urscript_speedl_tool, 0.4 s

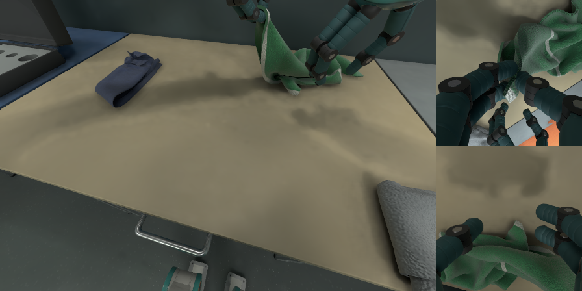R 209 128 259, 4 99 14, -98 7 -21, 49, tips 0 -34 145, 12 33 147, -12 33 146. L 71 72 354, 42 91 3, 71 -35 61, 0, tips 0 12 146, 12 0 146, -12 -3 146. Base. Head 15 54. Camera 372, 0 81 59, 100 0 0

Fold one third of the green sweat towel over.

speedl(in_tool([-0.026, 0.002, 0.024, -0.02, 0.06, 0.01]), a=5) # right
rq_move(166) # right
set_thumb([0.000, 0.008, 0.000]) # right
set_index([0.000, -0.007, 0.000]) # right
set_middle([0.000, -0.008, 0.000]) # right
speedl(in_tool([0.000, 0.000, 0.000, 0.00, 0.00, 0.00]), a=5) # left
rq_move(255) # left
set_thumb([0.000, 0.000, 0.000]) # left
set_index([0.000, 0.000, 0.000]) # left
set_middle([0.000, 0.000, 0.000]) # left
set_base([0.000, 0.000, 0.000])
set_head([0.00, 0.00])
